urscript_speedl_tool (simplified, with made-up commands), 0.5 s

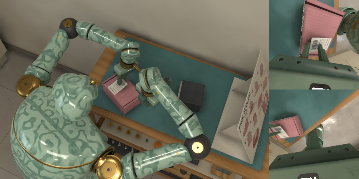R 69 1144 570, 0 100 0, 65 0 -76, 0. L -45 1253 748, -19 97 -16, -76 -25 -61, 27. Base. Camera 1358, 1 87 49, 100 -1 0

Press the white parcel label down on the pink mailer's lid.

right: speedl(in_tool([0.000, 0.000, 0.000, 0.00, 0.00, 0.00]), a=5)
right: rq_move(255)
left: speedl(in_tool([0.001, 0.000, 0.027, 0.65, 0.00, 0.00]), a=5)
left: rq_move(193)
set_base([0.000, 0.000, 0.000])
